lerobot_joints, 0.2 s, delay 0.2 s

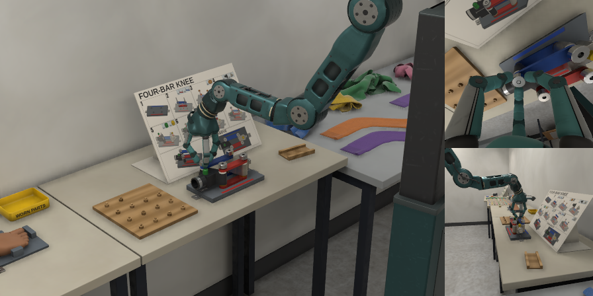R joints -4 23 75 12 -60 162, 577 52 97, 0 0 -100, -94 -34 0, 25, tips 0 -21 152, 18 10 152, -18 10 152. Torso joints 832. Base. Camera -677 1552 1052, 56 -71 -42, -79 -62 -1
{"j1.pos": -3.7, "j2.pos": 23.2, "j3.pos": 74.7, "j4.pos": 11.9, "j5.pos": -59.5, "j6.pos": 161.6, "grip.pos": 17, "thumb_x.pos": 0.0, "thumb_y.pos": -21.0, "thumb_z.pos": 151.9, "index_x.pos": 17.9, "index_y.pos": 10.3, "index_z.pos": 152.1, "middle_x.pos": -17.9, "middle_y.pos": 10.3, "middle_z.pos": 152.0, "t1.pos": 831.9, "forward.pos": 0.0, "left.pos": 0.0, "turn_left.pos": 0.0}

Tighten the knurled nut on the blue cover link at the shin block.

{"j1.pos": -1.4, "j2.pos": 24.7, "j3.pos": 72.6, "j4.pos": 23.5, "j5.pos": -64.4, "j6.pos": 142.1, "grip.pos": 21, "thumb_x.pos": 0.0, "thumb_y.pos": -24.4, "thumb_z.pos": 152.0, "index_x.pos": 21.6, "index_y.pos": 12.7, "index_z.pos": 151.8, "middle_x.pos": -20.3, "middle_y.pos": 11.5, "middle_z.pos": 152.0, "t1.pos": 831.9, "forward.pos": 0.1, "left.pos": 0.0, "turn_left.pos": 0.0}
